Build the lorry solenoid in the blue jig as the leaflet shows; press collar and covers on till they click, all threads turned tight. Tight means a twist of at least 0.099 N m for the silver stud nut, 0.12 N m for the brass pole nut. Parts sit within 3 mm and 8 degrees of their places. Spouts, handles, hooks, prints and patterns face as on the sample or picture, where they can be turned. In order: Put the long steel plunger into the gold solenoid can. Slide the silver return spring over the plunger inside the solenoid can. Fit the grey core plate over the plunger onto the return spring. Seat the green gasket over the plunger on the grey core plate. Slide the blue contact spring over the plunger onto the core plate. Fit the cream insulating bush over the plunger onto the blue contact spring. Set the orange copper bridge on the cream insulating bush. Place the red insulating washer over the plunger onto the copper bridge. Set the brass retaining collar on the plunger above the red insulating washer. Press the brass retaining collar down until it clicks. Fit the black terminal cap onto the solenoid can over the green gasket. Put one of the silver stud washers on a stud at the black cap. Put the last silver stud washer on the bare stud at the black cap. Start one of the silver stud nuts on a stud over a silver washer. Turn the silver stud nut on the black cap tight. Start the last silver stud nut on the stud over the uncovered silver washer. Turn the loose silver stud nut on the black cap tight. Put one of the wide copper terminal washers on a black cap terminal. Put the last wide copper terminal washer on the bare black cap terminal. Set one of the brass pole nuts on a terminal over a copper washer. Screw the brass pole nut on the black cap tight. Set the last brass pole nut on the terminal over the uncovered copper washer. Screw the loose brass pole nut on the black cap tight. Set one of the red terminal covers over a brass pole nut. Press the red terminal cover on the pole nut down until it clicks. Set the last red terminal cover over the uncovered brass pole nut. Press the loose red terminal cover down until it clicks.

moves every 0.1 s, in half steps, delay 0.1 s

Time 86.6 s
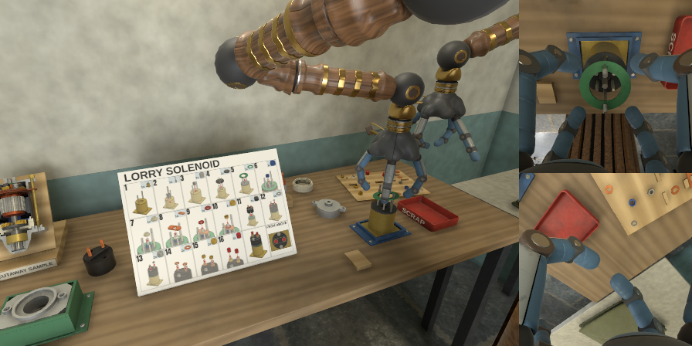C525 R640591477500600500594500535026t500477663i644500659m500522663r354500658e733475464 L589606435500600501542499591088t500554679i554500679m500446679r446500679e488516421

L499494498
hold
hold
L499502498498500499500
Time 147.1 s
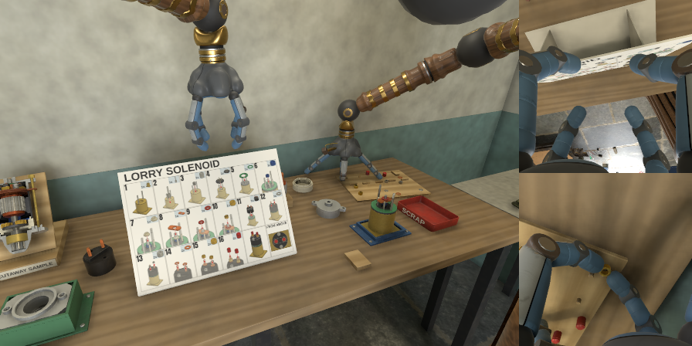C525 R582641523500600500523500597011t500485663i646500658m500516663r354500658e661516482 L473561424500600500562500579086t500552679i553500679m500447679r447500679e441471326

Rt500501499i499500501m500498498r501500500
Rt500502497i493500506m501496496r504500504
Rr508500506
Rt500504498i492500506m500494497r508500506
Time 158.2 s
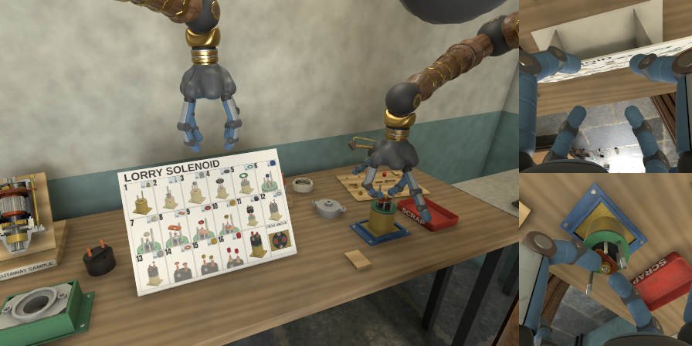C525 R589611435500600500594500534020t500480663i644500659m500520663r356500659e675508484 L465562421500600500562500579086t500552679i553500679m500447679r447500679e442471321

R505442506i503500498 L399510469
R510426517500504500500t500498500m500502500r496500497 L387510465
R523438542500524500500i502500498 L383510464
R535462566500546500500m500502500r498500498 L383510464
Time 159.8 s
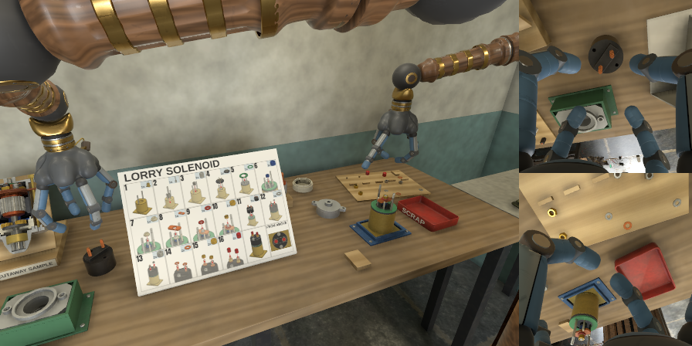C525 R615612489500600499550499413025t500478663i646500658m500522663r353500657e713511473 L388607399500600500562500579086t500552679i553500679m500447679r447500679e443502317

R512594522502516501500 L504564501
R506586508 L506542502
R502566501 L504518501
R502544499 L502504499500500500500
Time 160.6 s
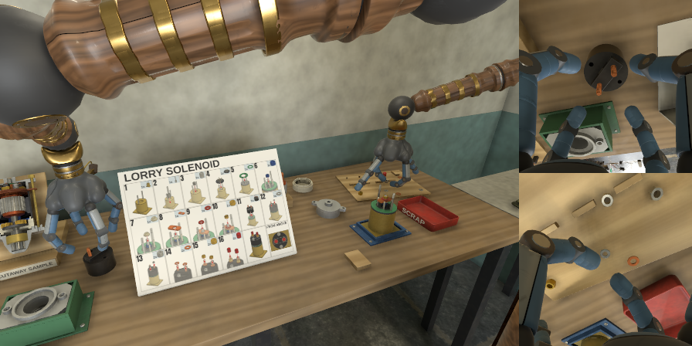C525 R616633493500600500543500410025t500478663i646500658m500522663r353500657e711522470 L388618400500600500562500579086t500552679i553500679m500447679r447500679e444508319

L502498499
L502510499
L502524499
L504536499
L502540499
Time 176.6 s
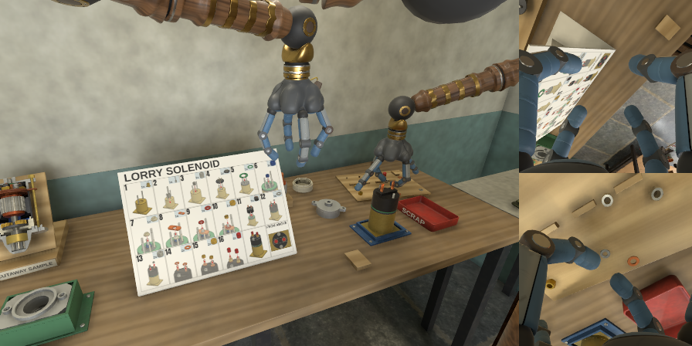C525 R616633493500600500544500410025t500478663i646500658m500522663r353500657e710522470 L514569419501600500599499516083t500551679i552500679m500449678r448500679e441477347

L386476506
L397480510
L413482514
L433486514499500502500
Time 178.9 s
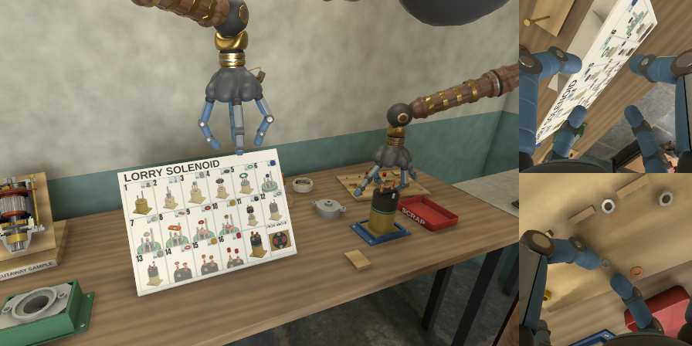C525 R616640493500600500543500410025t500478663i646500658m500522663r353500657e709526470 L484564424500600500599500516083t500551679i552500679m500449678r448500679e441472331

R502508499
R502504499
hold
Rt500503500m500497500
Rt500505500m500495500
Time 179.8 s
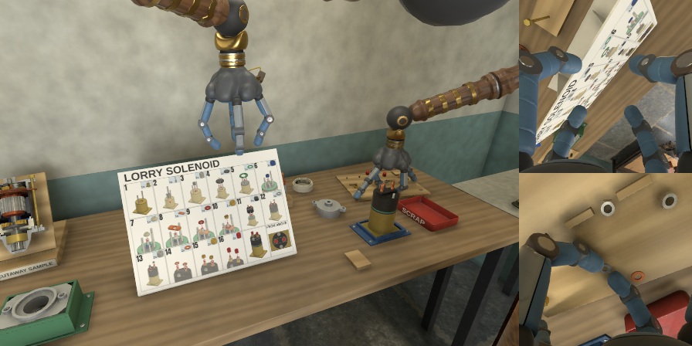C525 R616641493500600500544500410012t500484662i646500658m500516663r353500657e709527469 L484564424500600500599500516083t500551679i552500679m500449678r448500679e441472331

Rt500504500m500495500
Rt500500499m500499500r501500501
Rt500503498i497500503m500496497r504500504
Ri493500506m500495496r507500506
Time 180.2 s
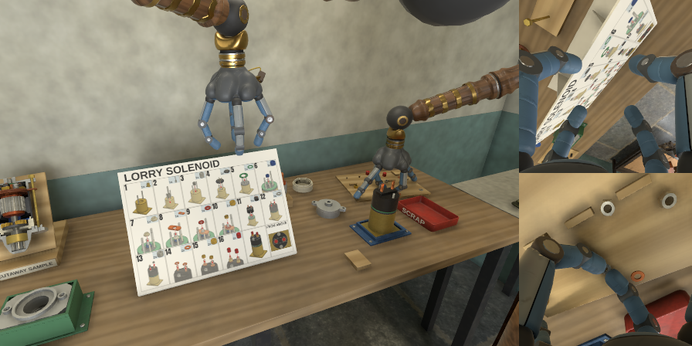C525 R616641493500600500544500410007t500487663i646500658m500513663r354500657e709527469 L484564423500600500599500516083t500551679i552500679m500449678r448500679e441472331

Ri493500506r507500506
R502494499i492500506m500496497r508500506
R502488499t500503498i492500506r508500506
R501480498i492500506r508500506
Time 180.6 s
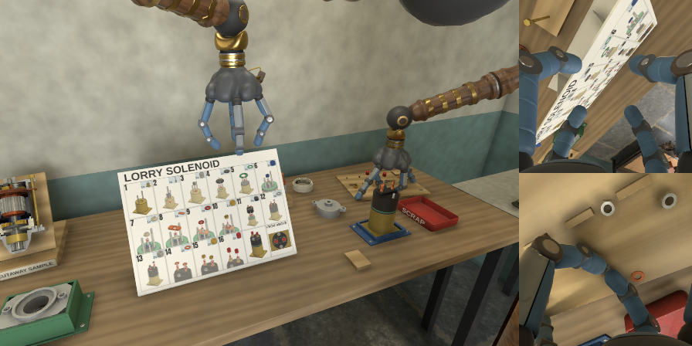C525 R616640493500600500544500410007t500487663i638500665m500513662r362500664e709526470 L484564424500600500599500516083t500551679i552500679m500449678r448500679e441472331

R501474498i492500505r508500505
R502468499i493500504r507500505
R502466499
R501478498t500504497i494500503r505500503
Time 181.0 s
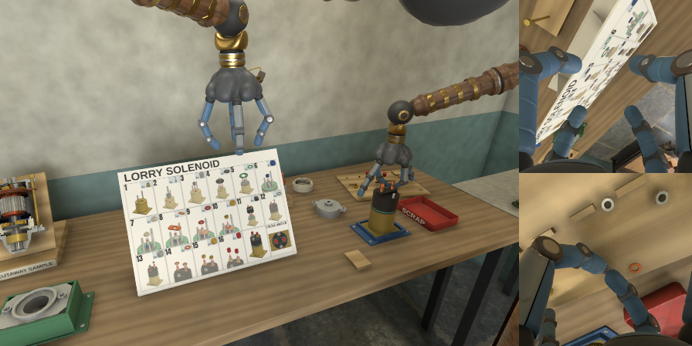C525 R616635493500600500544500410007t500487663i628500671m500513662r371500671e710523470 L484564424500600500599500516083t500551679i552500679m500449678r448500679e441472331

Ri494500503r501500501
hold
hold
R502478499m501496498r496500497
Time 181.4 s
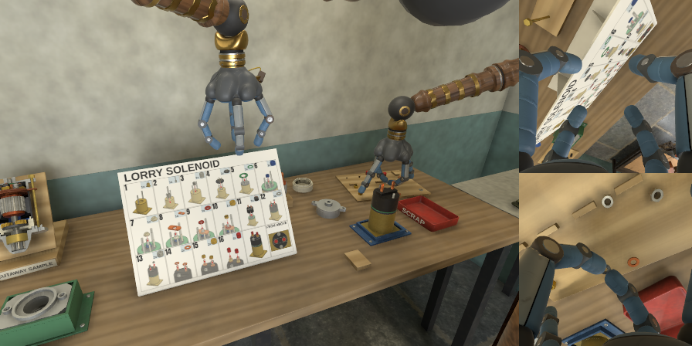C525 R616633493500600500544500410007t500487663i622500674m500513662r372500672e710522471 L484564424500600500599500516083t500551679i552500679m500449678r448500679e441472331

R502456499
R502432499e509470505
R501414496r501500500e510460507
R498396493500498500500r503500502e509448511
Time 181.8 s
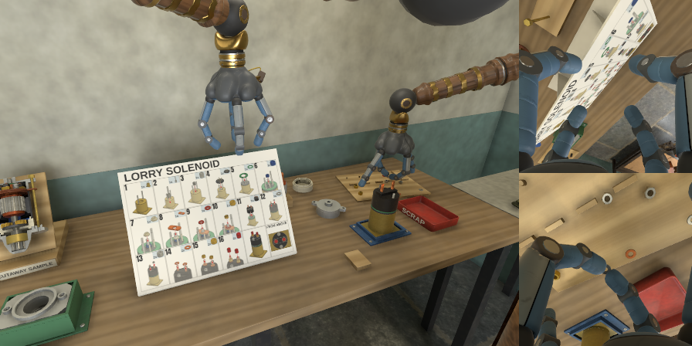C525 R616622493500600500543500410007t500487663i622500674m500513663r369500669e713515471 L484563424500600500599500516083t500551679i552500679m500449678r448500679e441471331

R494388486498492499500r504500503 L502498499
R488398476498474499500r505500503
R483416466500454500500r502500501
R475434451500444500500r499500499
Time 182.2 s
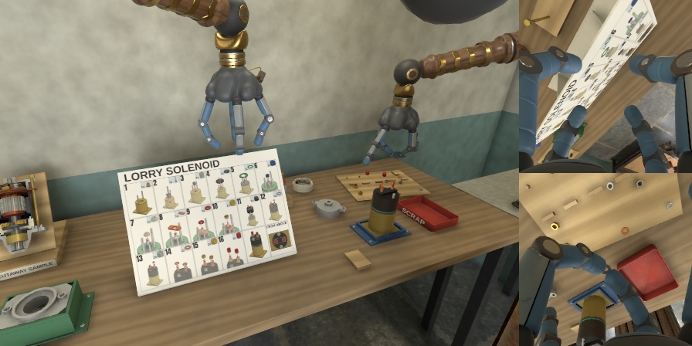C525 R614600489500600500555501417007t500487663i622500674m500513663r374500673e714502474 L484563424500600500599500516083t500551679i552500679m500449678r448500679e441471331

R468448439498442499500r500500499
R462466431498442499500
R459480426498442499500r503500501
R458494423498444499500r504500502
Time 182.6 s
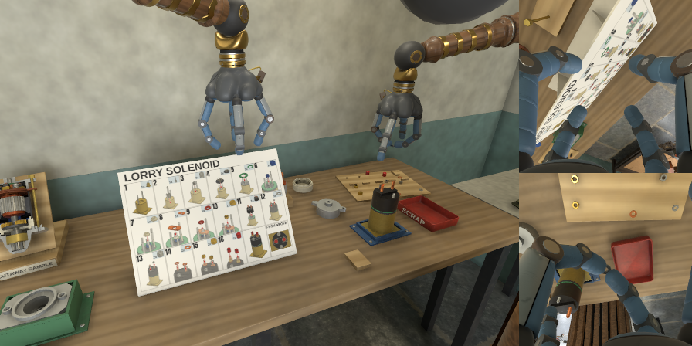C525 R606590476500600500586500449007t500487663i622500674m500513663r375500672e707495478 L484563424500600500599500516083t500551679i552500679m500449678r448500679e441471331

R458502421500444500500
R458508421500444500500
R460510424500444500500e437512517
R460512424498444501500
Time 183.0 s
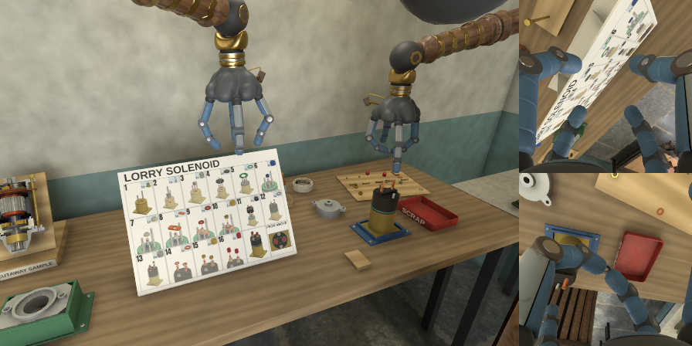C525 R597591459501600501599500490007t500487663i622500674m500513663r378500674e693495483 L484563424500600500599500516083t500551679i552500679m500449678r448500679e441471331

R461514426498446501500
R466516436500452500500
R475520449500462500500
R485524466499480502500
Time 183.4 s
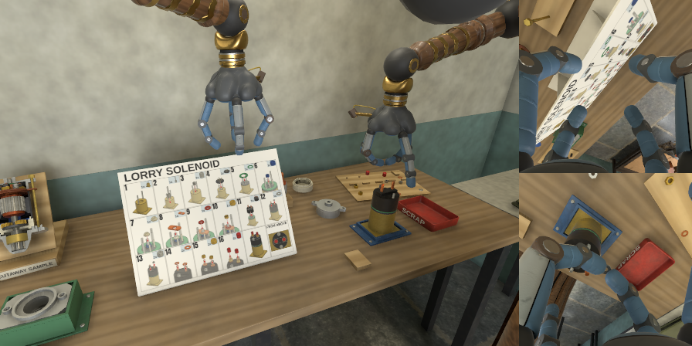C525 R588594445501600501596499528007t500487663i622500674m500513663r378500674e679497485 L484564424500600500599500516083t500551679i552500679m500449678r448500679e441471331

R494526484499494502500
R502516494
hold
R502500499
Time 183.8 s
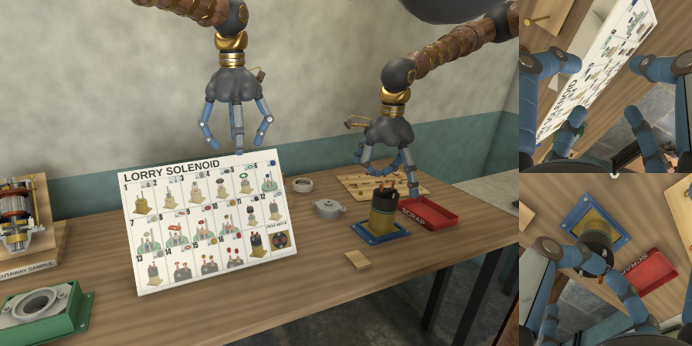C525 R587599441500600500594500534007t500487663i622500674m500513663r378500674e677500485 L484563424500600500599500516083t500551679i552500679m500449678r448500679e441471331

hold
hold
hold
R502498499
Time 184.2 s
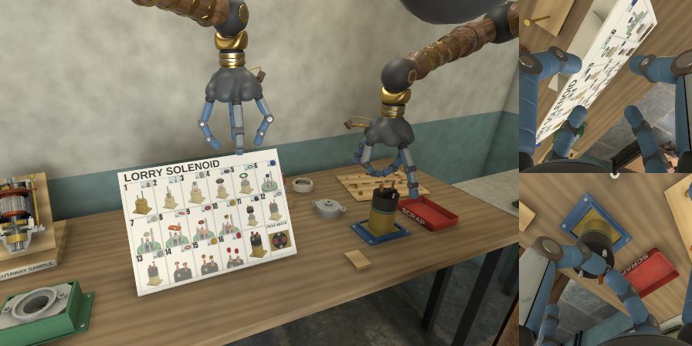C525 R587599441500600500594500534007t500487663i622500674m500513663r378500674e677500485 L484564424500600500599500516083t500551679i552500679m500449678r448500679e441471331

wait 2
R502512499
R502524499
R503528497
R505524497
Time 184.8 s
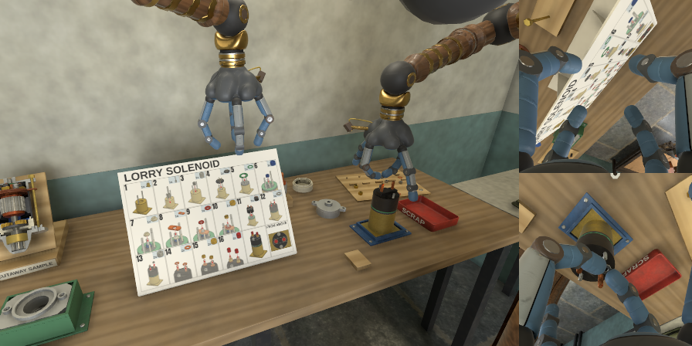C525 R587602441500600500594500533007t500487663i622500674m500513663r378500674e676502485 L484563424500600500599500516083t500551679i552500679m500449678r448500679e441471331

R502518499
R502512499
R502506499
R502504499
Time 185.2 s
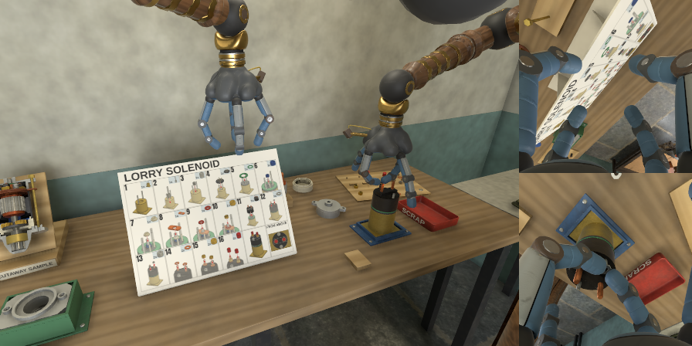C525 R587606441500600500594500534007t500487663i622500674m500513663r378500674e676504484 L484563424500600500599500516083t500551679i552500679m500449678r448500679e441471331

R502504499
R502504499
R502504499
R502506499
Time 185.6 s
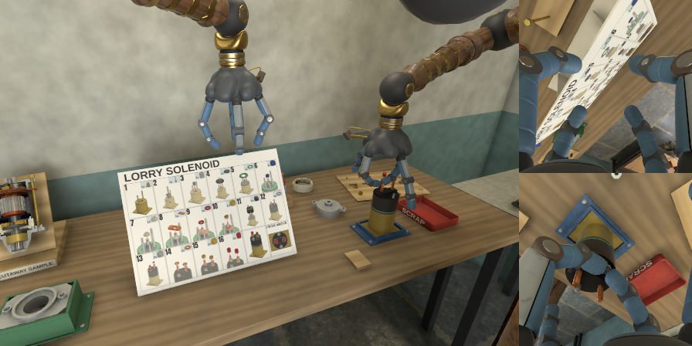C525 R587607441500600500594500533007t500487663i622500674m500513663r378500674e676505484 L484563424500600500599500516083t500551679i552500679m500449678r448500679e441471331

R502508499
R502510499
R502508499
R502506499
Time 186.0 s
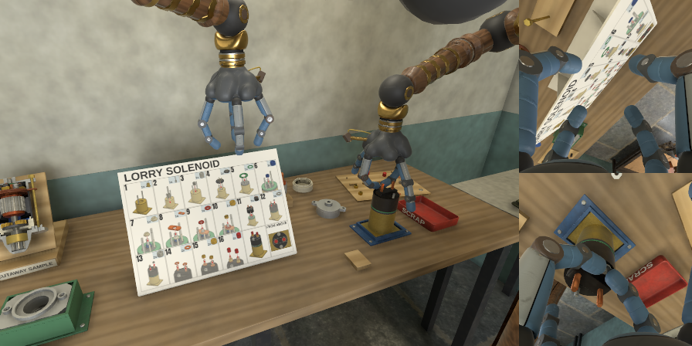C525 R587609441500600500594500533007t500487663i622500674m500513663r378500674e676506484 L484563424500600500599500516083t500551679i552500679m500449678r448500679e441471331

hold
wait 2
Rt500502499m500498499
Rt500500499m500499500
Rt500499500m500501500
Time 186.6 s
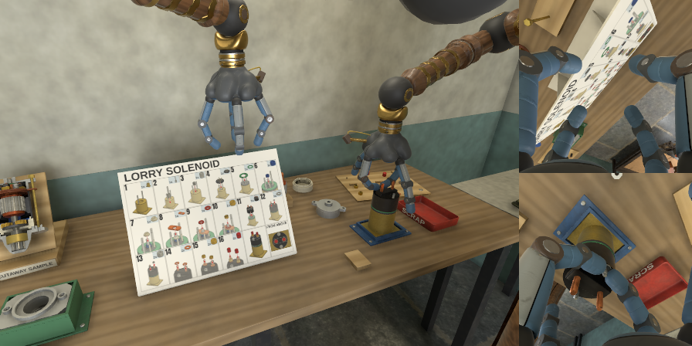C525 R587610441500600500594500533007t500487663i622500674m500513663r378500674e676507484 L484563424500600500599500516083t500551679i552500679m500449678r448500679e441471331

Rt500498500m500502500
Rt500497500m500503500
Rt500494500i508500496m500506500r492500496
Rt500494500i514500491r485500491
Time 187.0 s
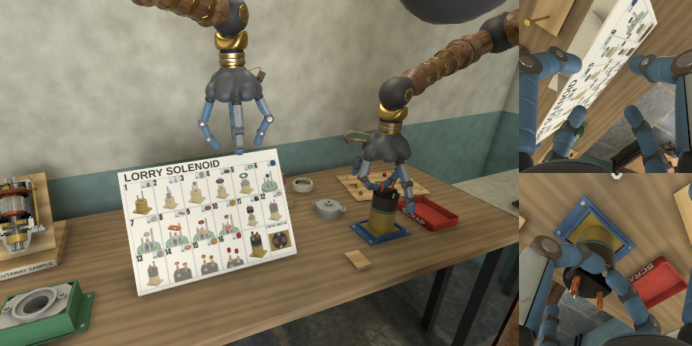C525 R587610441500600500594500533011t500485663i622500674m500515663r378500674e676507484 L484563424500600500599500516083t500551679i552500679m500449678r448500679e441471331

Rt500496500i518500488r482500488
Ri515500489r485500489
Ri510500493r489500492
R502490499i507500495
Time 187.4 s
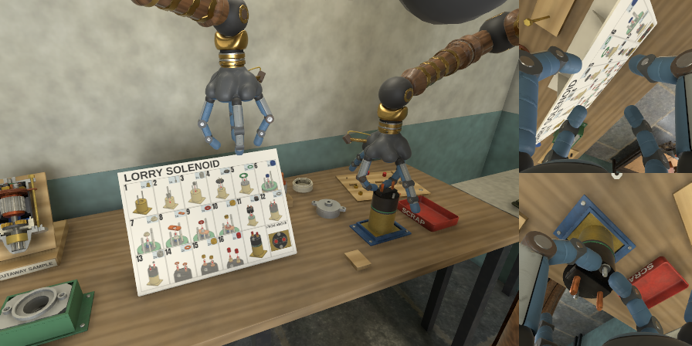C525 R587610441500600500594500533020t500480663i640500662m500520663r359500662e676507484 L484563424500600500599500516083t500551679i552500679m500449678r448500679e441471331

R502476499r497500497
R504456501
R507436504r497500497
R522448525500502500500t500498500i501500499m500502500
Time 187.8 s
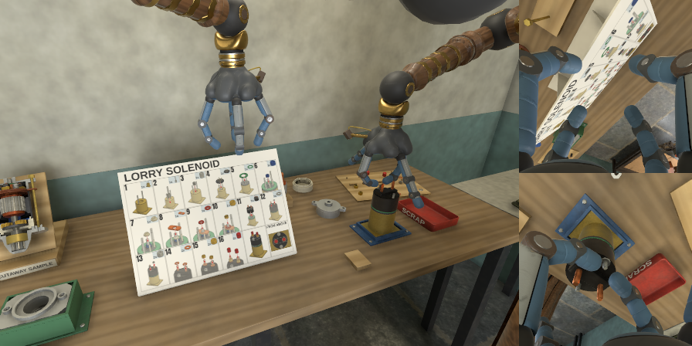C525 R587603442500600500594500533020t500480663i645500659m500520663r358500661e677501485 L484564424500600500599500516083t500551679i552500679m500449678r448500679e441471331

R547486560500506500500
R567522584498510499500m500502500r495500496e592496485
R573538592498510499500i502500498e589506480
R574542588500510500500r497500497
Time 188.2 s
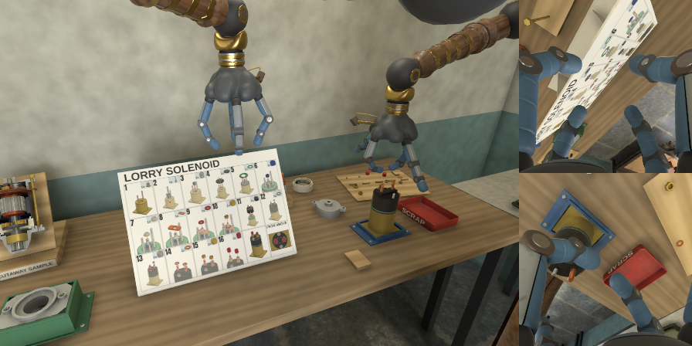C525 R597602455500600499596500529024t500478663i644500659m500522663r356500659e695498482 L484564424500600500599500516083t500551679i552500679m500449678r448500679e441472331

R576542582502512501500
R580542575502512501500
R586544571502510501500
R591544566502510501500
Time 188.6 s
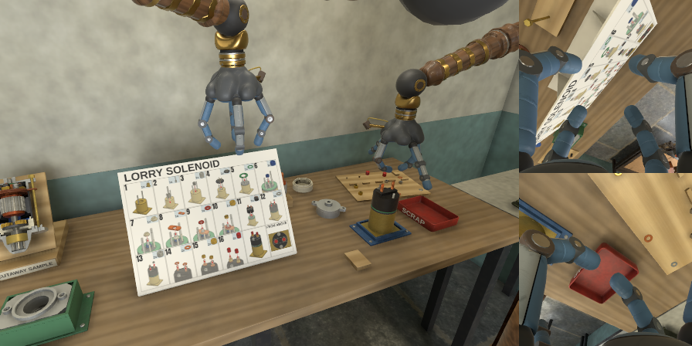C525 R614611473500600499598500521024t500478663i644500659m500522663r354500657e711499476 L484563424500600500599500516083t500551679i552500679m500449678r448500679e441472331

R595544559500510500500
R598544551500510500500
R599544547502510499500
R590544541502510499500
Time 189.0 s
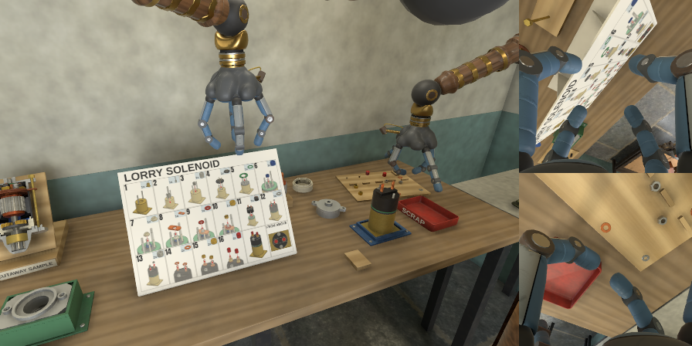C525 R635621486500600499599500513024t500478663i644500659m500522663r354500657e725499468 L484563424500600500599500516083t500551679i552500679m500449678r448500679e441472331

R574542534500508500500
R552538523500506500500e523526479
R528532512e510526488
R513524504e499516498
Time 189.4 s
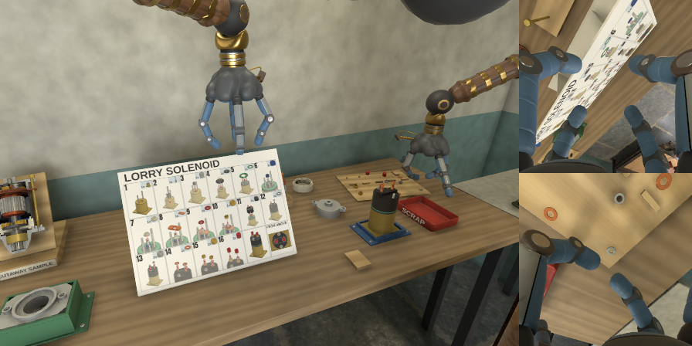C525 R649631493500600499600500508024t500478663i644500659m500522663r354500657e731504464 L484563424500600500599500516083t500551679i552500679m500449678r448500679e441472331

hold
hold
hold
hold
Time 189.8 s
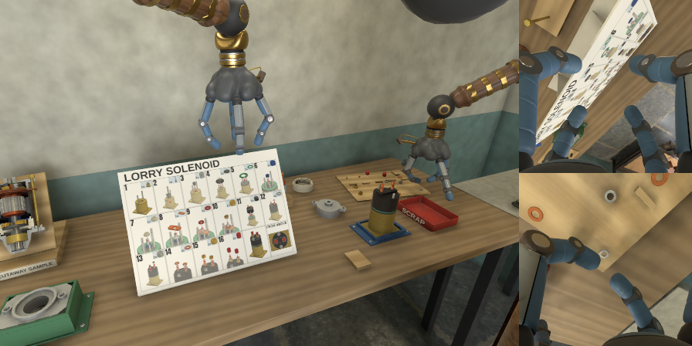C525 R650633493500600499600500508024t500478663i644500659m500522663r354500657e731504464 L484563424500600500599500516083t500551679i552500679m500449678r448500679e441471331

hold
R501510498
R499522498
R499530498
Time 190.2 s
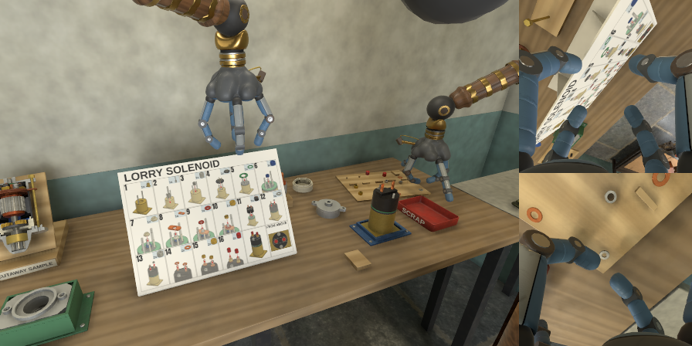C525 R649635493500600500600500508024t500478663i644500659m500522663r354500657e730506464 L484563424500600500599500516083t500551679i552500679m500449678r448500679e441471331

R501530498
R502522499
R501514498
R501510498
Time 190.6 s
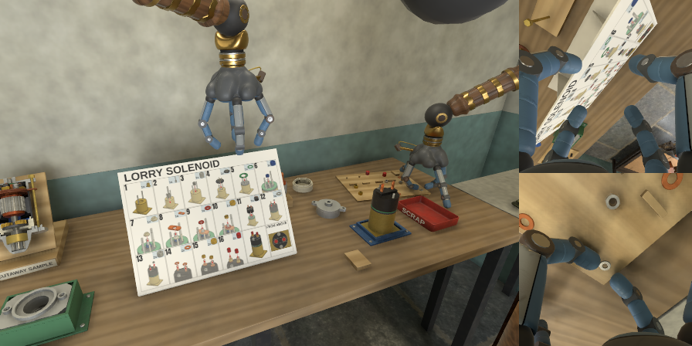C525 R649640493500600499600500508024t500478663i644500659m500522663r354500657e729509464 L484563424500600500599500516083t500551679i552500679m500449678r448500679e441471331

R501506498
hold
Rt500502500i502500498m500498500
Rt500504500m500495500
Rt500504500
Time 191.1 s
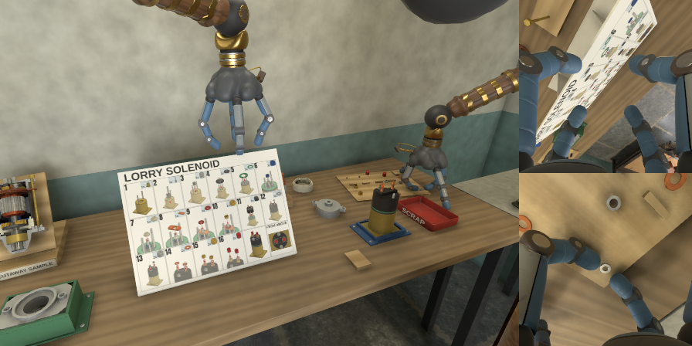C525 R649641493500600500600500508021t500480662i644500660m500520662r354500657e729510464 L484563424500600500599500516083t500551679i552500679m500449678r448500679e441471331

Rt500504501m500496501
Rt500504501m500496501
Rt500504501m500496501
Rt500505500m500495500
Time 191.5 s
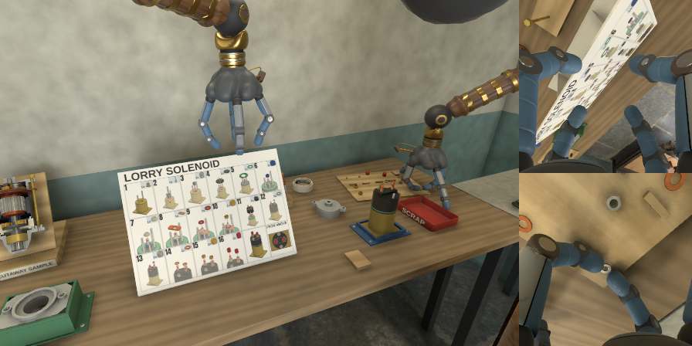C525 R649641493500600500600500508010t500485663i643500660m500515663r354500657e729510464 L484563424500600500599500516083t500551679i552500679m500449678r448500679e441471331

Rt500505500m500495500
Rt500501500m500499500
Rt500501498i501500499m500497497r502500502
Rt500502497i497500502m500495496r507500506
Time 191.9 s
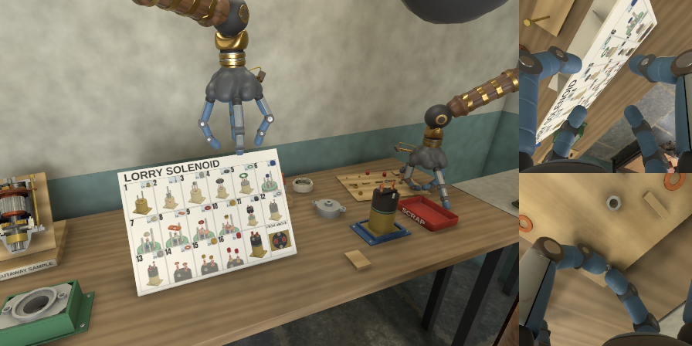C525 R649641493500600500600500508006t500487663i643500660m500513663r354500657e729510464 L484563424500600500599500516083t500551679i552500679m500449678r448500679e441471331

R501496498i494500505
R501488498t500503498i494500505r508500506
R501480498i495500504r508500506
R502472499i497500502r508500506
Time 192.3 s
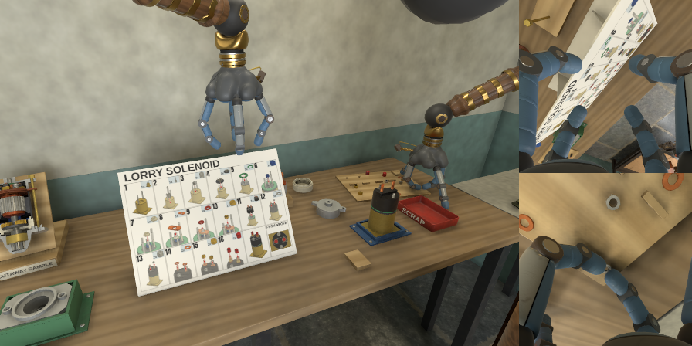C525 R649639493500600500600500508006t500487663i635500667m500513663r363500665e729508464 L484563424500600500599500516083t500551679i552500679m500449678r448500679e441471331

R502468499i497500502r508500505
R502466499r508500505
R501478498i497500502r508500505
Ri497500502r508500505
